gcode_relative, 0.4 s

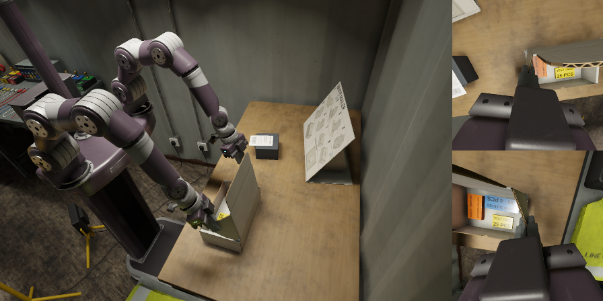R 518 -141 176, 38 9 -92, 32 -95 4, 6. L 538 126 198, 37 -9 -92, -33 -94 -4, 2. Base. Camera 802 -521 928, -34 66 -67, 93 35 -13

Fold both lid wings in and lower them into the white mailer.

T1 G91 G1 X-6.0 Y9.2 Z-2.6 A1.5 B-1.8 C-8.1 S0.4
T2 G91 G1 X-5.4 Y-5.9 Z-1.8 A-1.2 B-1.4 C8.2 S0.0
